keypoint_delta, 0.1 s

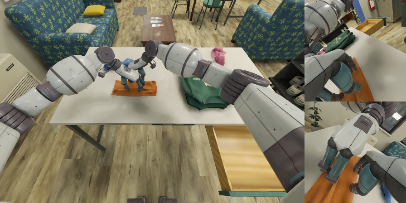R -107 588 588, -2 100 -1, -100 -2 7, 46, tips 21 25 153, 30 91 155, 6 91 154. L -117 576 499, 2 100 0, -100 2 5, 46, tips 21 -25 153, 30 -91 154, 6 -91 154. Base. Head 0 55. Camera 1424, 0 82 57, 100 0 0

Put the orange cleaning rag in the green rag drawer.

R500507498504499500495499500t500500500m500500500 L500512499496500500505500500t500501500i500500500m500500500 B500500500 E500499
